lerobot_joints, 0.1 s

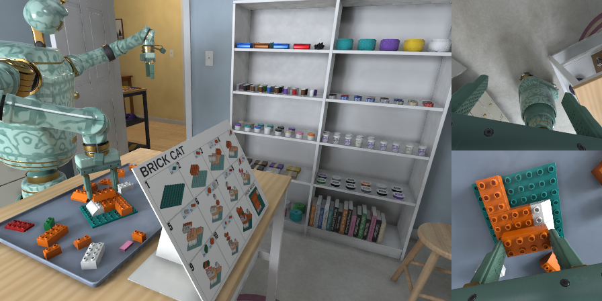R joints 75 92 -83 112 -122 87 56, 365 -486 58, 0 -1 -100, -87 -48 0, 62. L joints 123 60 -91 95 158 -140 105, 479 352 323, -1 0 -100, 23 -97 0, 110. Torso joints 281. Base. Camera 568 -1284 462, 20 92 -34, 98 -20 2
{"right_j1.pos": 74.7, "right_j2.pos": 92.1, "right_j3.pos": -83.4, "right_j4.pos": 111.7, "right_j5.pos": -121.6, "right_j6.pos": 86.5, "right_j7.pos": 56.5, "right_grip.pos": 57, "left_j1.pos": 123.4, "left_j2.pos": 59.6, "left_j3.pos": -90.6, "left_j4.pos": 95.2, "left_j5.pos": 158.2, "left_j6.pos": -139.9, "left_j7.pos": 105.0, "left_grip.pos": 100, "t1.pos": 281.4, "forward.pos": 0.0, "left.pos": 0.0, "turn_left.pos": 0.0}

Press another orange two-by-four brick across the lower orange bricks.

{"right_j1.pos": 74.4, "right_j2.pos": 91.9, "right_j3.pos": -83.7, "right_j4.pos": 111.9, "right_j5.pos": -121.8, "right_j6.pos": 85.9, "right_j7.pos": 57.2, "right_grip.pos": 48, "left_j1.pos": 123.4, "left_j2.pos": 59.6, "left_j3.pos": -90.6, "left_j4.pos": 95.3, "left_j5.pos": 158.2, "left_j6.pos": -139.9, "left_j7.pos": 105.0, "left_grip.pos": 100, "t1.pos": 281.4, "forward.pos": 0.0, "left.pos": 0.0, "turn_left.pos": 0.0}
